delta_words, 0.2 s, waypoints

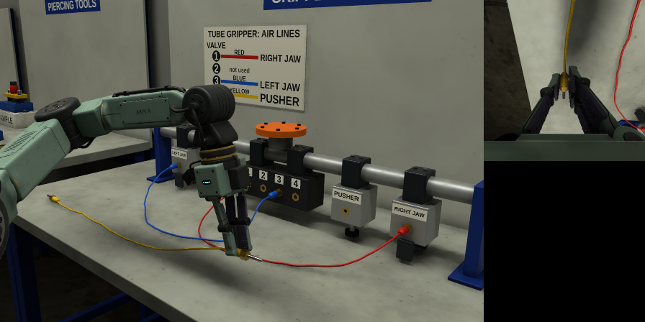R -13 350 754, 18 97 -15, 58 2 81, 13. Base. Camera 1263, 0 26 97, 100 0 0

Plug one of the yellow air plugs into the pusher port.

R right 31 up 17 away 21 tipaway 1 ccw 14 tipleft 2 close 13 B500500500
